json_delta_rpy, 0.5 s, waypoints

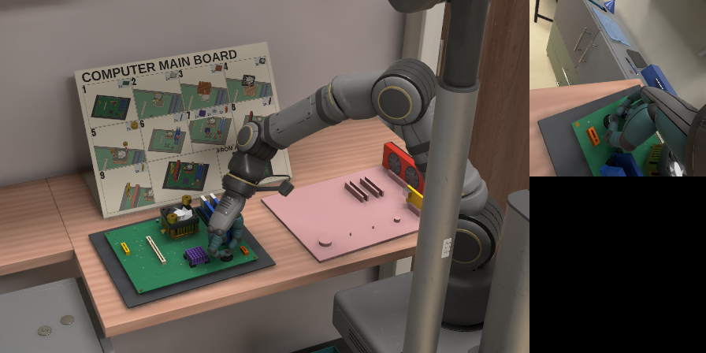R 313 341 895, 0 0 -100, -45 89 0, 7, tips 15 25 91, 15 51 92, 6 37 54. Base. Camera -858 780 1831, 78 -34 -52, -40 -92 1

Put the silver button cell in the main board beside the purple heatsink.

{"arm": {"position": {"x": 0.8, "y": 0.1, "z": -8.5}, "rotation": {"roll": -0.1, "pitch": 0.0, "yaw": -0.5}, "grip": 0.00, "thumb": {"thumb_x": 0.2, "thumb_y": 2.9, "thumb_z": -1.7}, "index": {"index_x": 0.8, "index_y": -4.5, "index_z": -2.0}, "middle": {"middle_x": 0.0, "middle_y": 0.0, "middle_z": -0.1}}, "base": {"forward": 0.0, "left": 0.1, "turn_left": 0.0}}
